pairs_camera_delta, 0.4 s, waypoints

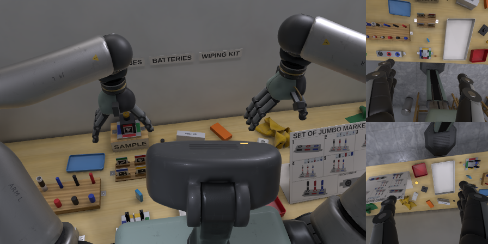R 252 -12 797, -1 71 71, -99 9 -10, 126, tips 0 -75 145, 23 74 147, 0 74 147, -23 74 147. L -168 21 825, -1 71 70, 99 -9 10, 126, tips 0 76 145, 23 -74 147, 0 -74 147, -23 -74 147. Base. Camera 1071, 1 -71 -71

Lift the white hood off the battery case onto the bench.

R: position x=+2 y=+0 z=+1 rotation rx=-0.1 ry=-0.1 rz=+0.1 | L: position x=+2 y=-1 z=+0 rotation rx=+0.0 ry=+0.0 rz=+0.1 | base forward=+14 left=-52 turn_left=+11.9
